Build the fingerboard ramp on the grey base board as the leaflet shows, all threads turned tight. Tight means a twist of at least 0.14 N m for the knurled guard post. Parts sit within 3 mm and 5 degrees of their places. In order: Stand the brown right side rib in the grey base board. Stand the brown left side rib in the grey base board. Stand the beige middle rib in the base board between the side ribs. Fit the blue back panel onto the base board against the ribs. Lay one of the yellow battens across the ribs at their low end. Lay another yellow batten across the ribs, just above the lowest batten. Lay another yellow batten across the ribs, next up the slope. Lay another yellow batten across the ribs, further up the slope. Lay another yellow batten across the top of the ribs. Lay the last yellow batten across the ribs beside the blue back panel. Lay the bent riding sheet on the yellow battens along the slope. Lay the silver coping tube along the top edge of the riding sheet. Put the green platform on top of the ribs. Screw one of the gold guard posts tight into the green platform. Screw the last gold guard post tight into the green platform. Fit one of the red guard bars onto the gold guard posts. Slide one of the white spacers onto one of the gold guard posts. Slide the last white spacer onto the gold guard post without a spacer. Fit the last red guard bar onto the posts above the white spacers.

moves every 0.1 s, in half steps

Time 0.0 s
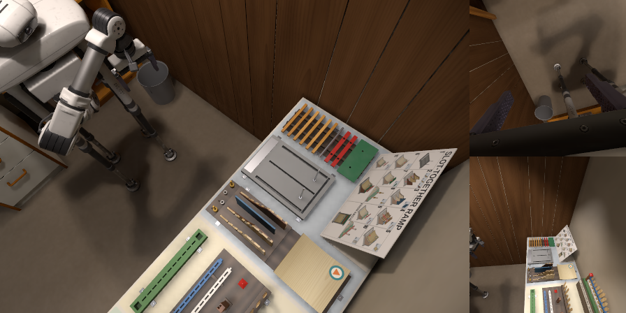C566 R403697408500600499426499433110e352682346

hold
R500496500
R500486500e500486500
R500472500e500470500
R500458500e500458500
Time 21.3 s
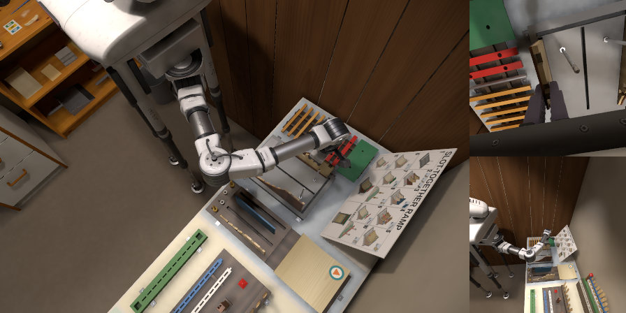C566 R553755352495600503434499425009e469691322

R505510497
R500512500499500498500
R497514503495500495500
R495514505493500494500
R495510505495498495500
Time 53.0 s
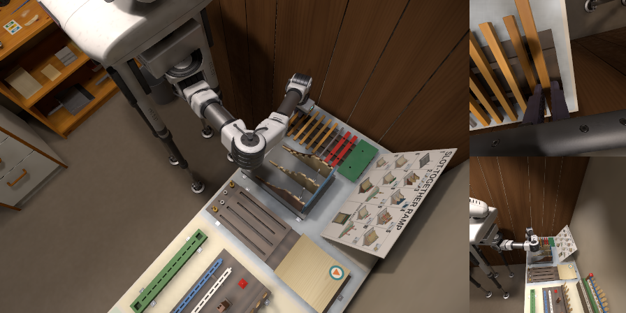C566 R541772411507599508425500566011e492689334

R466474407502500499500
R463486394502500499500
R463488394502500499500
R463488394
R463490394500500498500
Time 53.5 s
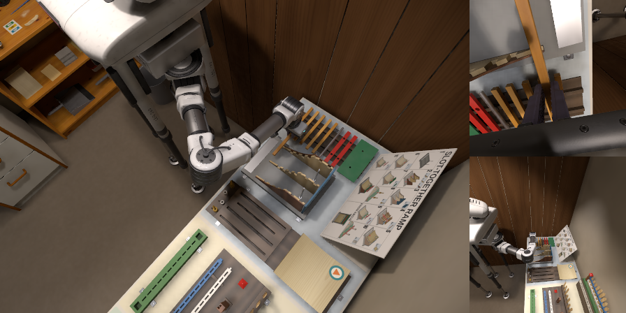C566 R532768383508599510425500566011e463685322

R461490393
R462490396502500499500
R469500412
R478510433
R488510464500500500500
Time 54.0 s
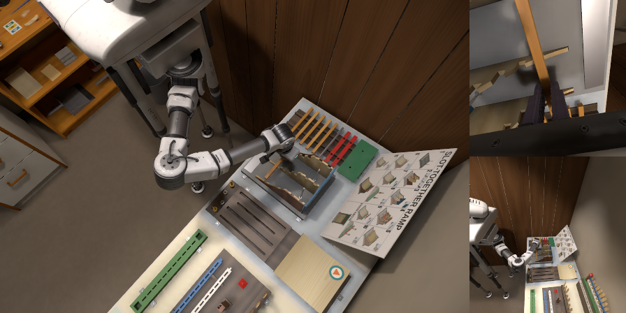C566 R524768361509599512425499566011e439686319

R495504486
hold
hold
R501506502
R503510503500498500500
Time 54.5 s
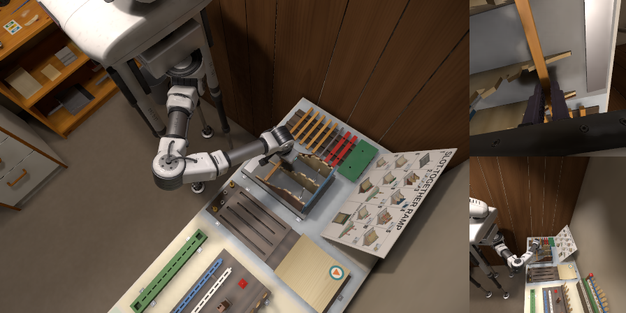C566 R523769360510599512425499566011e437686319

R501512502
R500512500500500498500
R499510498500500500500
R497510497498500501500
R499510498495500503500
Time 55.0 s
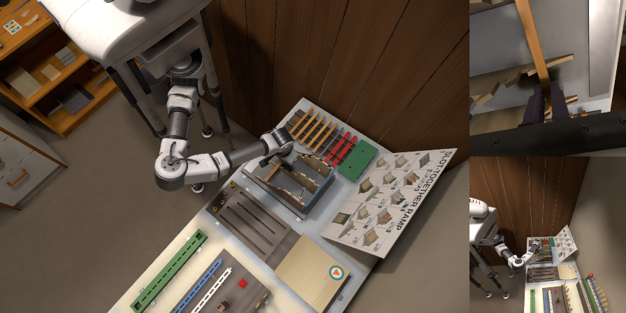C566 R523772360509599511424500565011e438687319

R500510498495500503500
R502508499495500505500
R502510500
R501512502
R500516500
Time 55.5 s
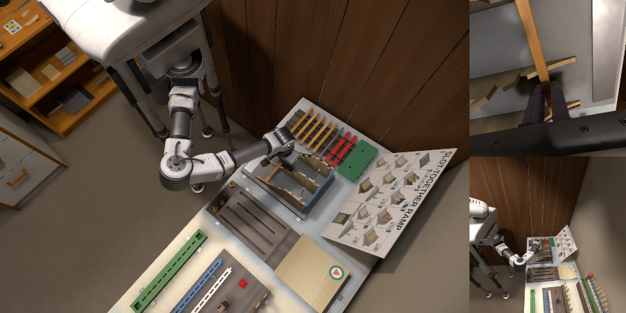C566 R524775360507599508424500565011e442687319

R500516500502500499500
R500514502
R500508500
hold
hold
hold
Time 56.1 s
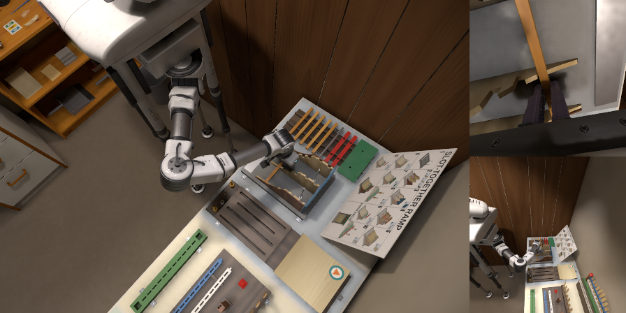C566 R524777360507599509424500565011e442689318

R498490500495500503500
R498478500492502508500
R500470500489502510500
R500470500489500510500
R500470502497500503500
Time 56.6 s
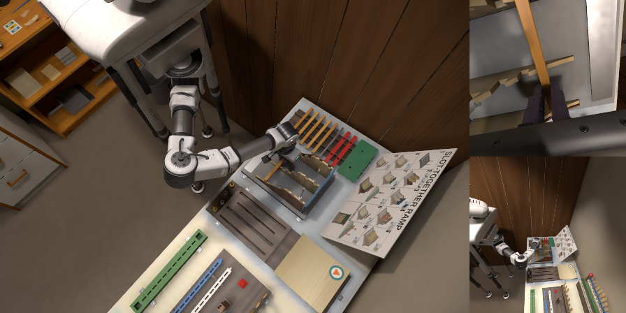C566 R523772360501600502425500566011e446683319

R501472502503500497500
R502482500505500495500
hold
R500500500
hold
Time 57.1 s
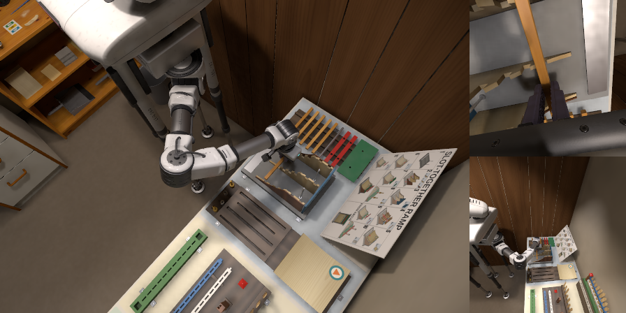C566 R524768360503600504425500566011e444682320

hold
hold
hold
hold
R502508500511500490500
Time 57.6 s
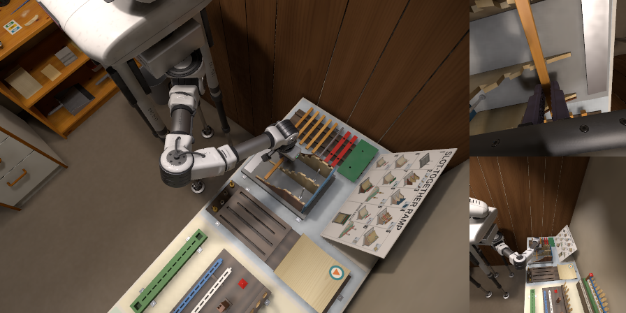C566 R523768360503600504425500566011e444682320

R502514500521500483500
R498514500516500485500
R498512500506500493500
R498510500
R499510496498500501500
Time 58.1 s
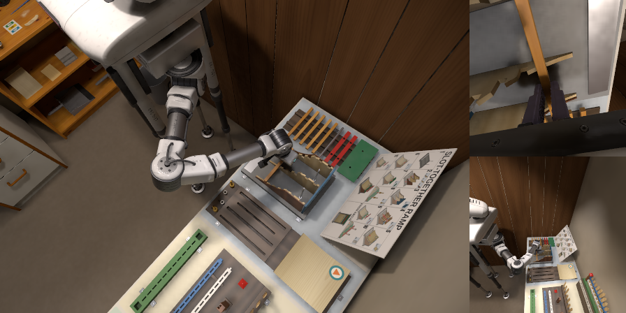C566 R523772360512598514425500566011e435689319

R499510496495500505500
R500510498495500505500
R500508500495500505500
R502508500
R502512500
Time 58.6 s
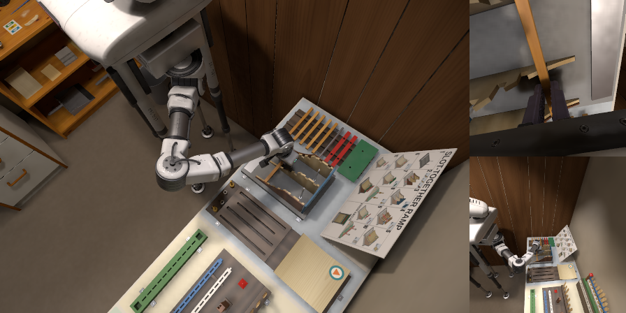C566 R523774360509599510425500566011e439688318

R500516500
R500518500502500499500
R500514502
R500508502
hold
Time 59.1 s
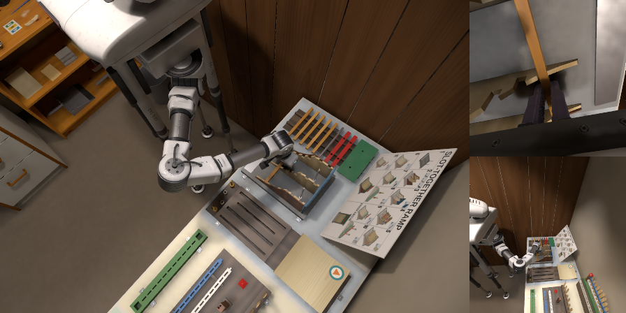C566 R523777360509599511425500566011e440690318

R500502500
hold
R500502500502500500510
R500502500502500499506
R500502500500500498500
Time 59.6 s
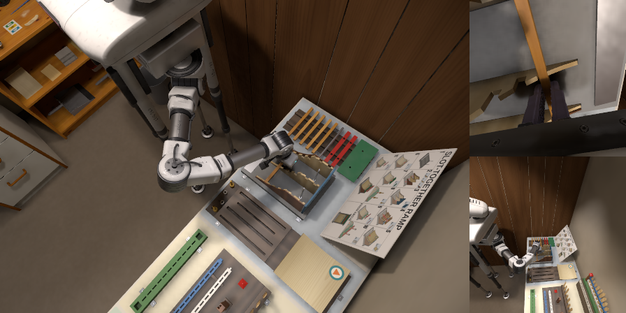C566 R523777360509599511424500565011e439690318

hold
hold
hold
R501494502
R505464512
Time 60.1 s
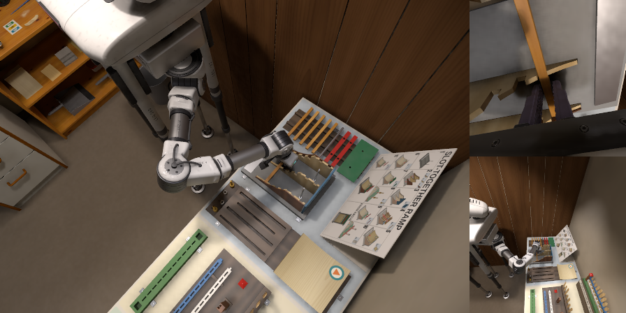C566 R524777360510599511425500566017e439690318

R514436526500500502503
R528444554
R541468582e579490505
R548488597500500502500e601500509
R549496599498500501500
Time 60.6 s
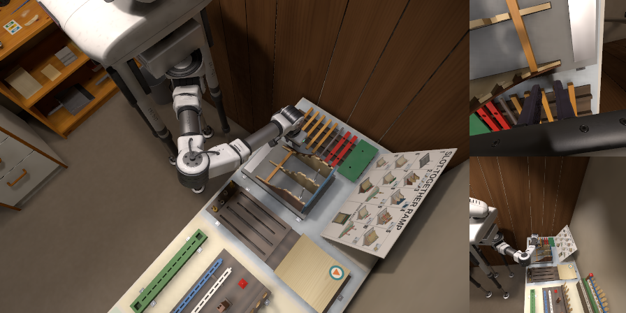C566 R533766379508599510425500566020e454685320

R551500599498500501500
R551502599
R549502599500500502500
R548502597
R542510587
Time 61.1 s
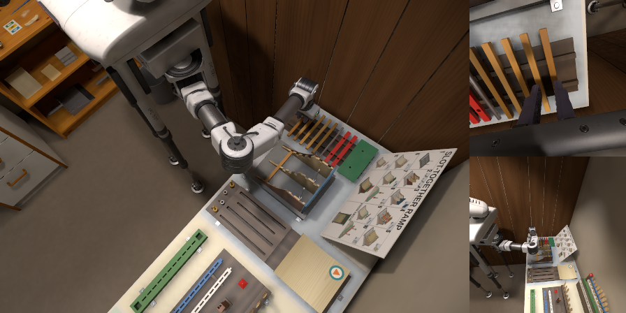C566 R546767405507599508424500566020e484686330

R534518570500500500500
R521514540
hold
hold
hold
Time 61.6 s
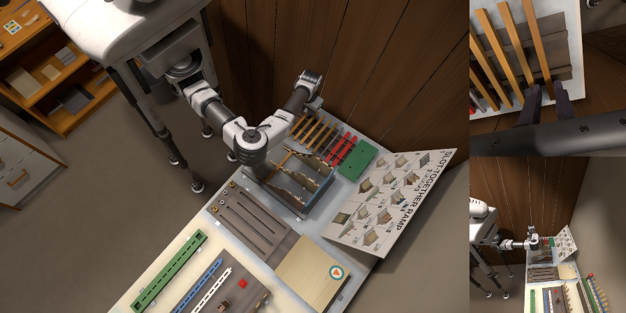C566 R549769412507599508425500566020e494688336

R498524500498500500500
R497546497
R499550498
R500542500
R500526502
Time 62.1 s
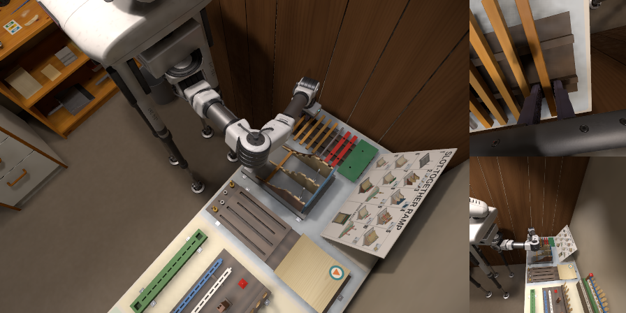C566 R549779412507599507425500566020e496692336

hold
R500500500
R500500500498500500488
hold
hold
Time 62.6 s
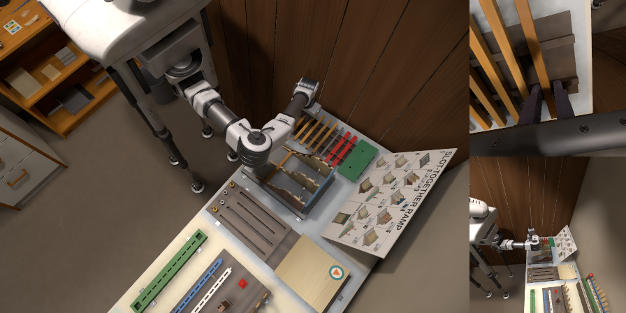C566 R549780412507600507424501566012e496693336

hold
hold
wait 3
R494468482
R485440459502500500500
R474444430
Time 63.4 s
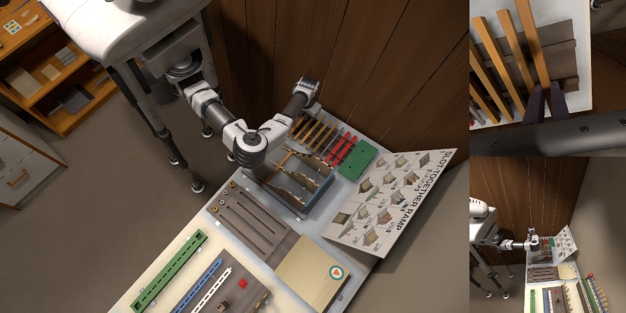C566 R548774408507599507425501566011e492689334

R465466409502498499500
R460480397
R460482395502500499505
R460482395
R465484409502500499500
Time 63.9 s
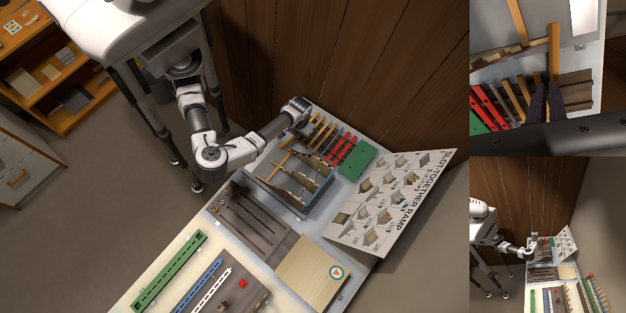C566 R538767382508599509424500565007e464684322

R480490450
R495498486
hold
R501498502500502500515
R508488516500508500500
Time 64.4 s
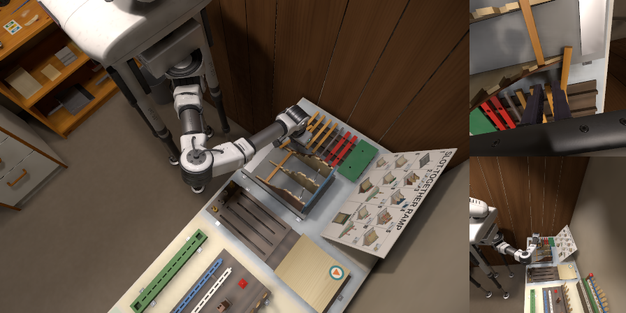C566 R535765375509599510424500566021e457684320

R520482536500516502500
R532488555498524501500
R536496563498528501500
R531508557500524502500
R524516543500520502500
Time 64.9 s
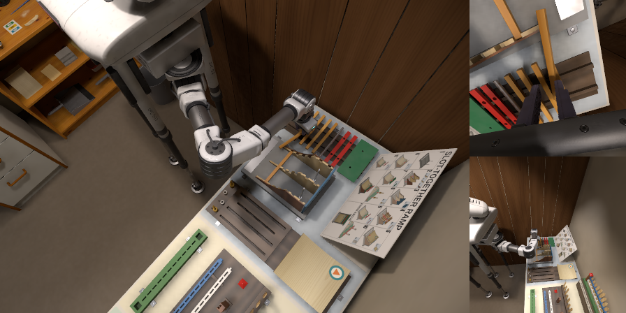C566 R543764388509599507439500579022e472681325

R513514524
R504506509500504500500
hold
hold
R499526498
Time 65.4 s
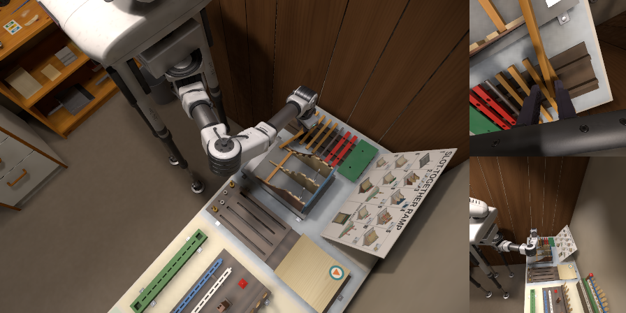C566 R544765391509599506443500582022e476682327

R497550497500498500500
R499556498
R502544500
R502524500
R500508500
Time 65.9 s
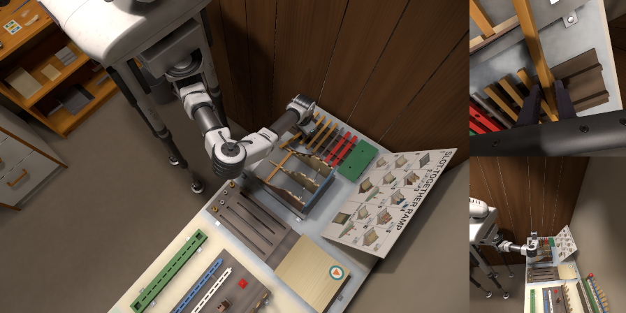C566 R544776391509599506442500582022e478688326

hold
R500500500500500500486
hold
hold
hold
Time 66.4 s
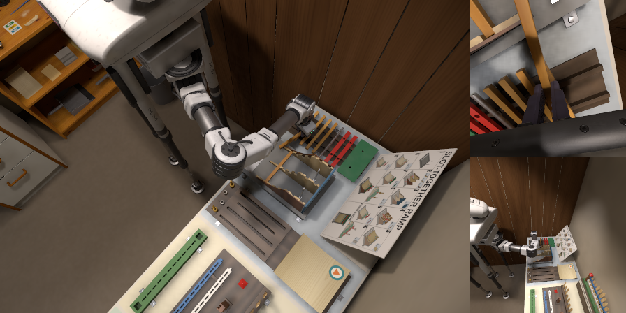C566 R544777391509599506442500582011e478688326

hold
hold
R496468493500498500497
R491438479500496500497
R479436453500492498497
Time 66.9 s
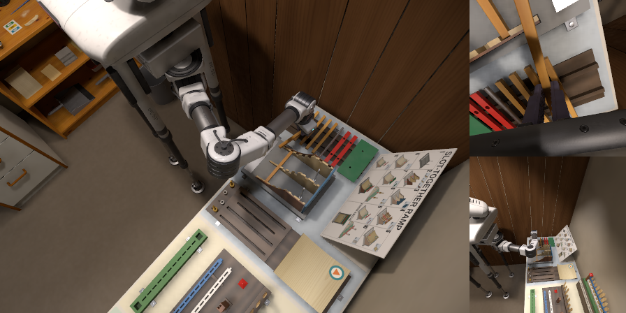C566 R543768388509599507441500581011e475684326

R468456430500486498497
R464474415502482499504
R460486412502482499500
R459492409502482499500
R460494412500482500500
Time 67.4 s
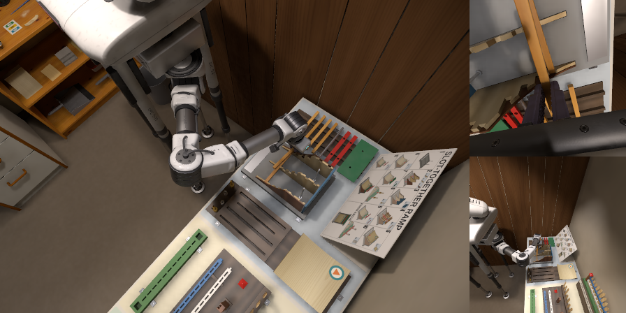C566 R533763366510599510429500570011e451682320

R469502426500486500500
R476512447500490500500
R486512472500494500500
hold
hold
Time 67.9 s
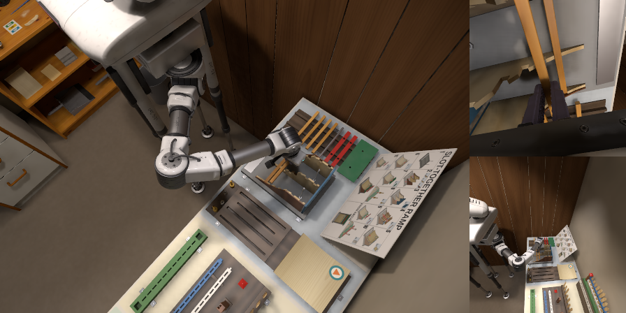C566 R528764356509599511424500565011e440684319

hold
R500506500
R502512500
R502514500500500498500
R500512498
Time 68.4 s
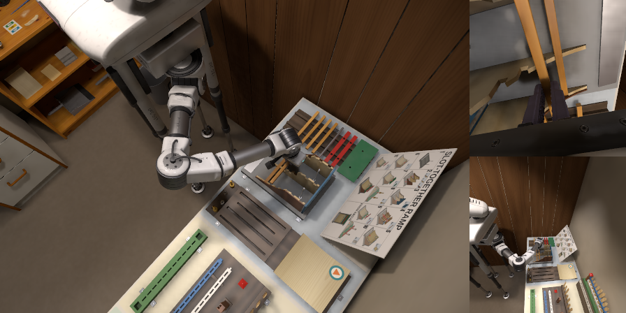C566 R529767356510599511424500565011e441685319

R497510497
R497508497500500502500
R499510498497500503500
R500510498495500505500
R500512498495502505500
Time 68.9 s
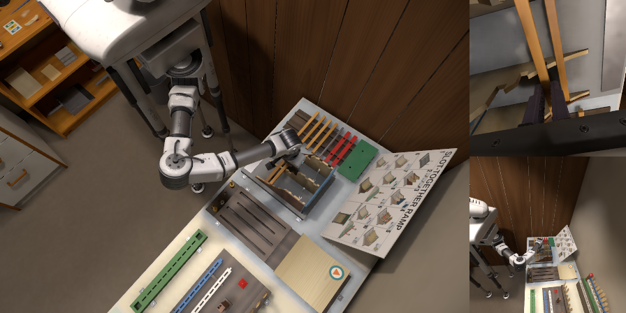C566 R528769355507599509424500565011e442685319

R502514500495500503500
R502516500498500500500
R502518500502500499500
R502518500
R501516502503500497500
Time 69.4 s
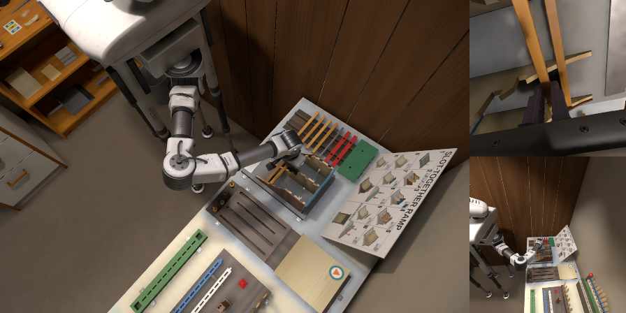C566 R528772356507599508425500566011e444686319

hold
R500516500
hold
hold
R502502500505500495500
R502488500513500491500
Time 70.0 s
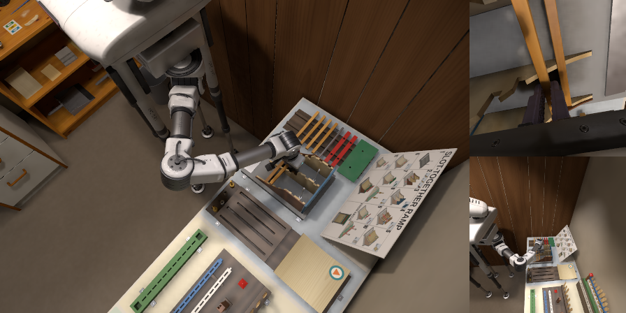C566 R528773356509599510425500566011e442687319

R502476500516500487500
R502466500516500485500
R501466502516500485500
R501470502513500489500
R501482502508500494500
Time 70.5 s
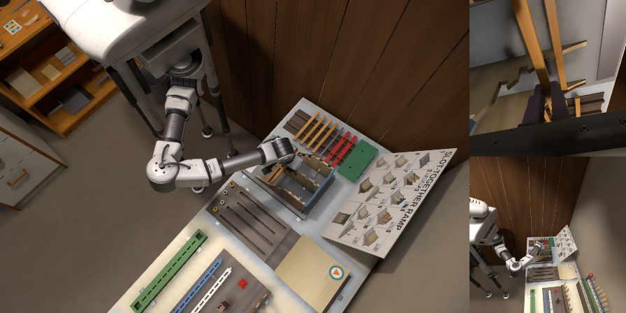C566 R529765356520595523425500566011e431691319

hold
hold
hold
R500508500502500499500
R500514500505500495500
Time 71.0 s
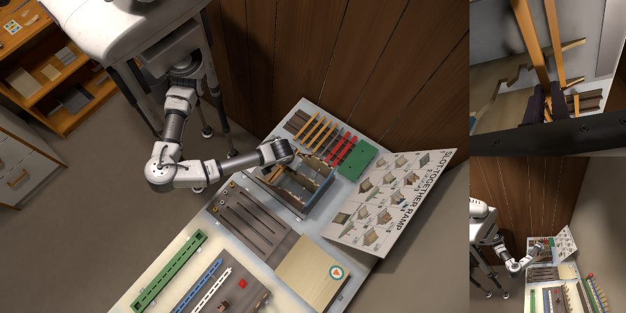C566 R529765357521594526425499566011e430692319

R498514500
R499512498
R499512498
R499512498498500501500
R499510498497500503500
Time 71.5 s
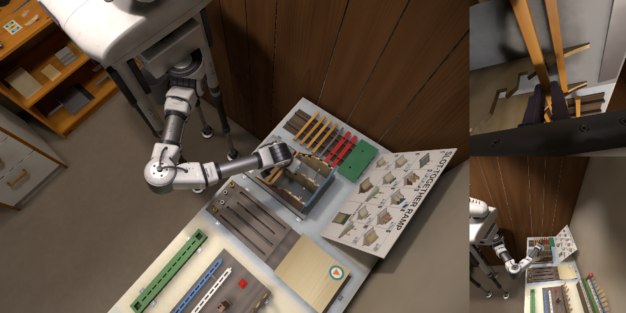C566 R529769356522594526424500566011e429695318

R498508500495500505500
R500510498495500505500
R502514500
R502518500
R502520500
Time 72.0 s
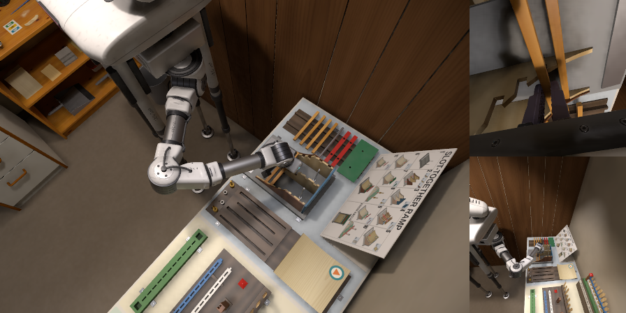C566 R529772356520595524424499566011e432695318

R500516500
R500514500500500498500
hold
hold
hold
R500502500502500499510
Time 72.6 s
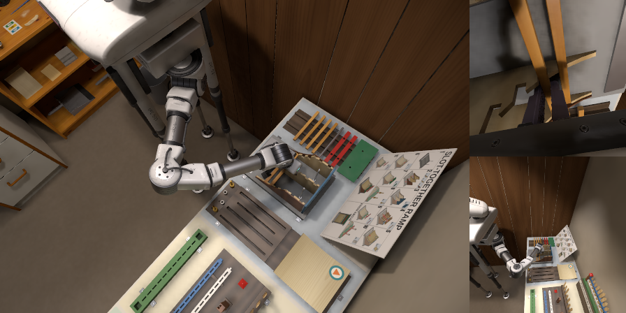C566 R529774356520595524424500565011e432696318

R500502500502500499506
hold
R500500500500500500500
hold
hold
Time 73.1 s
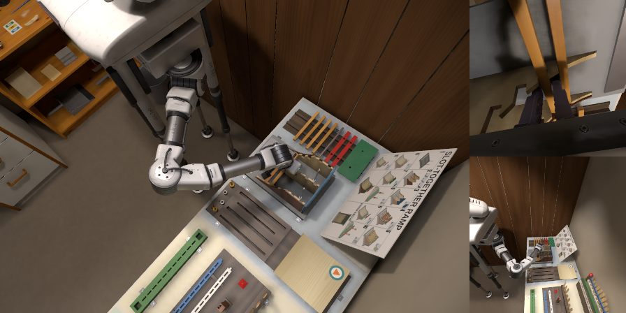C566 R529774356520595524424500565017e432697318

R501494502
R502468507
R507440514500500502503
R520436536497500503500
R532450560495500505500
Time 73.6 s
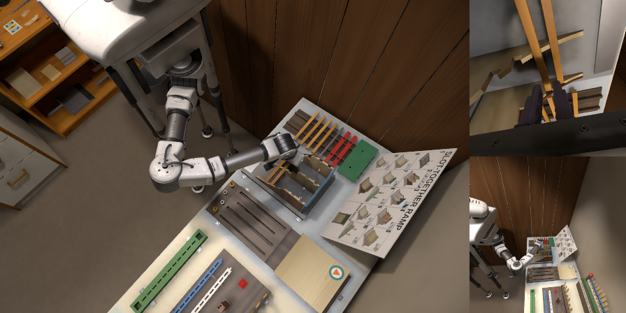C566 R531763361519595523424499565017e434691318

R541476576492500506500
R543498583492500506500
R545510585492500506500
R545514585492500506500
R547512586492500506500
